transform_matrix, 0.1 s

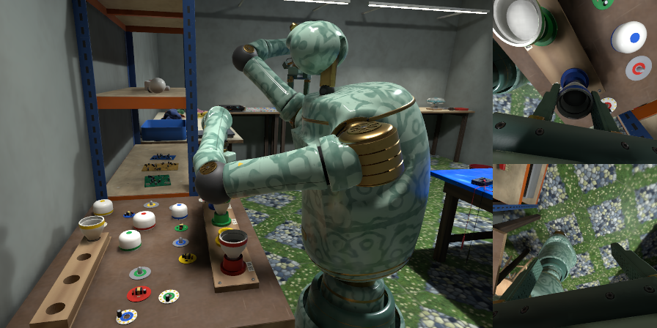R 91 -521 336, 0 1 -100, -68 -73 -1, 110. L 412 -120 77, 0 0 -100, 82 -57 0, 47. Base. Camera 364 783 411, -4 -96 -27, -100 4 2
right matrix: 0.730 -0.683 0.003 0.091 -0.683 -0.730 0.009 -0.521 -0.004 -0.009 -1.000 0.336; gripper: 0.110
left matrix: 0.574 0.819 0.004 0.412 0.819 -0.574 0.005 -0.120 0.006 0.000 -1.000 0.077; gripper: 0.047
base: 0.000 0.000 0.000

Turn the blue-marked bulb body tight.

right matrix: 0.730 -0.683 0.003 0.091 -0.683 -0.730 0.008 -0.520 -0.004 -0.008 -1.000 0.337
left matrix: 0.707 0.707 -0.004 0.412 0.707 -0.707 -0.003 -0.120 -0.005 -0.001 -1.000 0.078; gripper: 0.040
